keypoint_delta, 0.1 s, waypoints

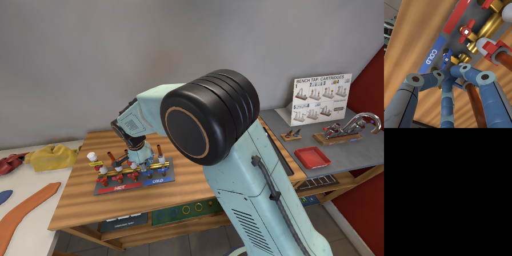R -204 576 346, -1 100 4, -24 -5 97, 4, tips 0 -6 145, 13 6 146, -10 3 146. Base. Head -11 45. Camera 1561, 0 71 71, 100 0 0

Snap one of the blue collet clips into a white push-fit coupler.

R499500501499500506501500498t500507496i484494491m517495490 B500500500
